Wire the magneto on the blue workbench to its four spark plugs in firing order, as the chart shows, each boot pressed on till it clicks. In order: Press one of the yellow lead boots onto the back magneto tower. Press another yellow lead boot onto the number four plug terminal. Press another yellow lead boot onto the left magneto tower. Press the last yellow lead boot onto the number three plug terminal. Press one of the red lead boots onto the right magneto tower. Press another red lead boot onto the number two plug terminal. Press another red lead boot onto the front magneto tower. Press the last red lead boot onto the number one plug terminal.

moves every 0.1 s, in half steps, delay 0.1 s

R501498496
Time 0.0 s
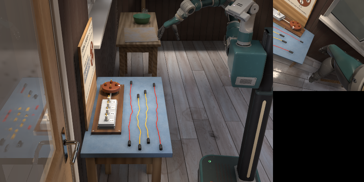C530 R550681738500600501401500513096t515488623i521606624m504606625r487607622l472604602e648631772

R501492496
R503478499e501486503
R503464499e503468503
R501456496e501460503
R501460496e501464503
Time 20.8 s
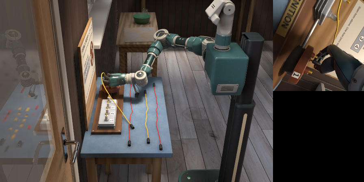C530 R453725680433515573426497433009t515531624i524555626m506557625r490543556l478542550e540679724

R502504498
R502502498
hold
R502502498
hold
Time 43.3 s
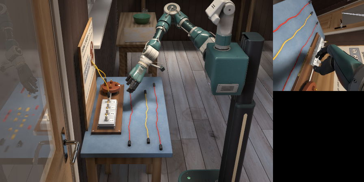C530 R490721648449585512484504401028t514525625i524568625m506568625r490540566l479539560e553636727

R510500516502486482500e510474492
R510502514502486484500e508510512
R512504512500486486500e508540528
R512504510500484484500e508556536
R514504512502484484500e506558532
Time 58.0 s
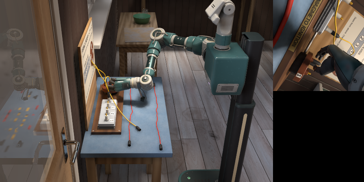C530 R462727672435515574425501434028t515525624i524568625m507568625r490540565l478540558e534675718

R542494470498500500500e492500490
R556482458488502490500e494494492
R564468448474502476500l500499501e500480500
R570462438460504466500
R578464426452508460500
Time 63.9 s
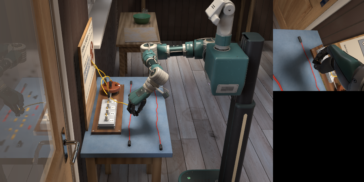C530 R495722595480592533413499450010t515531625i523556625m507557625r490541557l478542552e517675672

R478478526552490534500r499501499l500500499
R474488528550488534500e500452468
R472496532548486534500
R468504534550488534500
R466506534548486532500
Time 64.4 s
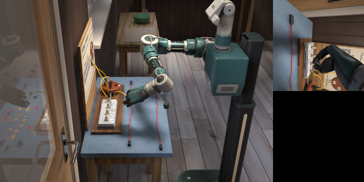C530 R486717604451558565419499441010t515531625i523556625m507557625r490542556l478542551e517663664

R462506536536474528500
R460506540522458524500
R456508546514448520500e506486596
R450508548510444518500e514490612
R446510548510444516500e523500626
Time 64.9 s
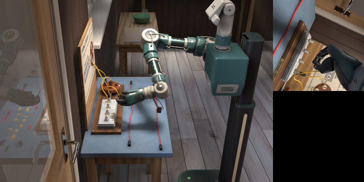C530 R473717614420526554444499417010t515531625i523556625m507556625r490542556l478542551e518658680

R446510544510446514500e533524632
R456514536506464508500e532542606
R468516524502484504500e520544560
R482512508500494502500e510532528
R494508500e506522516
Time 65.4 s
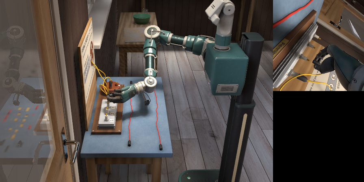C530 R461720623405515528472501404010t515531625i523556625m507556625r490542556l478542551e524666701

Re504516510
hold
R502500500
hold
hold
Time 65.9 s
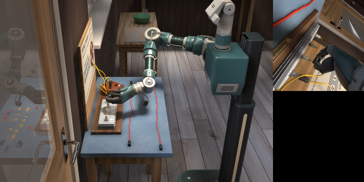C530 R461721623405515527473501404010t515531625i523556625m507556625r490542556l478542551e525668702

R502498498
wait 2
R502502500
R504504502
R504510502
R502514500
R502510498
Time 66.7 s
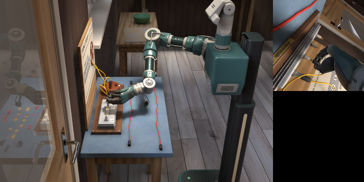C530 R461723624405515527473501404010t515531625i523556625m507556625r490542556l478542551e525670703

R502504498
R502502498
hold
hold
hold
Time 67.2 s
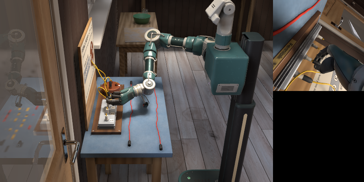C530 R461724624405515527473501404010t515532625i523555625m507557625r490542556l478542551e525670703

R502504502t502519493i499491497m499491496r500501500
R504508504t503528489i498487495m498487494l501500501
R504514504t503529488i497486494m498486493
R504518504m499485492
R504516504i496485493
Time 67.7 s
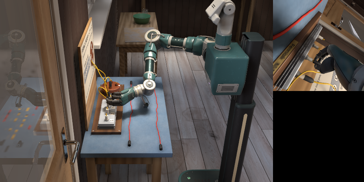C530 R461725624405515526473501404008t513533624i524556626m504557626r490543557l478542551e525672703

R504514504
R502514504
R500514504
R498516504
R498516504t507528489m500484492r500500499l500500499
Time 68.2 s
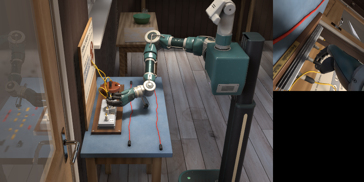C530 R461726624405514526474500404008t512533624i523555625m505557626r490543557l478542551e525673703

R500514504
R502510502
R500504502
R500496500t508528488i498486494
R500492500
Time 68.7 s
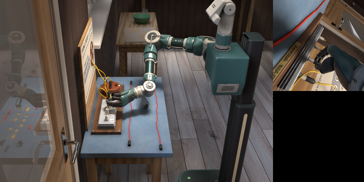C530 R461727624405515527473501404008t513533624i523555625m506557626r490543556l478542550e525673703

R500490500e498486498
Re498486496
hold
hold
hold
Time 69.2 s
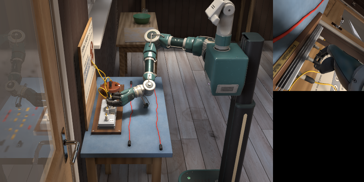C530 R461726624405516527473501404008t516533624i525555625m506556625r490543556l478542550e525671702

Rt503522492i497488495m499489494
Rt501508498i499496499m500496498
Rt500499500i500501500m500501500
Rt499499500m500501500
Rt499499500i500501500m500502500
Rt499498500i500502500m500502500
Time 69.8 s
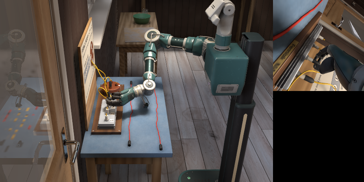C530 R461725624405515527473501404013t516530625i525558626m506559626r490543556l478542550e525670702

R502500498t499495499i500507499m500507499r500499501l500499501
Rt499492499i500512499m500510499r500499502l501497503
Rt499496500i499509500m500508500r500498506l500499504
Rr500499504l500499503
Rt500501500i499500500r500498504l501499506
Rr500498503l501499504
